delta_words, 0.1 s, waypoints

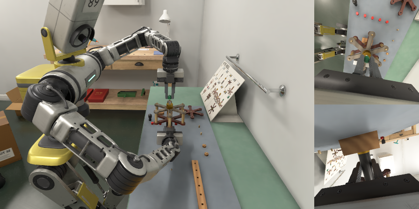R 58 542 831, 3 14 99, -100 0 3, 29. L 56 370 837, 0 100 0, 100 0 -4, 16. Base. Camera 1386, 0 44 90, 100 0 0

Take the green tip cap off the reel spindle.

R near 1 tipaway 0 close 29 L left 8 up 3 away 26 tipaway 0 close 16 B500500500
